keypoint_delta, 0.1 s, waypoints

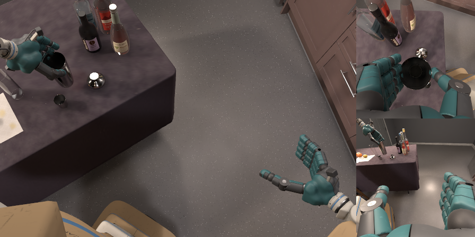R 413 984 236, -55 41 73, 82 9 56, 150, tips 0 -90 181, 43 86 184, 14 86 184, -14 86 184, -43 86 184. L -420 1010 609, 40 86 30, 60 0 -80, 74, tips 0 52 180, 43 -48 183, 14 -48 183, -14 -48 183, -43 -48 183. Camera 1225, 5 93 36, 100 -5 0

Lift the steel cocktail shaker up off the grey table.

R500500500521502513481498486t500512499i500485500m500485500r500485500l500485500 L523466504491500502516500485t500481497i500508499m500509499r500508499l500508499
